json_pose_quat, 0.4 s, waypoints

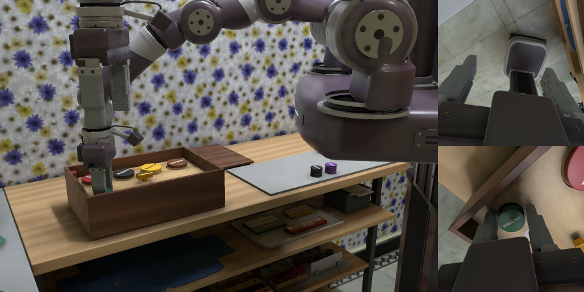R 579 -41 88, 0 0 -100, 14 -99 0, 43. L 441 216 338, 0 0 -100, 0 -100 0, 94. Camera 176 853 484, 14 -95 -29, -99 -14 -1
{"right": {"position": [0.579, -0.041, 0.088], "rotation": [0.002, 0.997, 0.071, 0.000], "gripper": 0.043}, "left": {"position": [0.441, 0.216, 0.338], "rotation": [0.000, -1.000, 0.000, 0.001], "gripper": 0.094}}

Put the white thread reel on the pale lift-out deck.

{"right": {"position": [0.556, -0.066, 0.143], "rotation": [0.002, 0.999, 0.050, 0.002]}, "left": {"position": [0.441, 0.217, 0.338], "rotation": [0.001, -1.000, -0.001, 0.001]}}
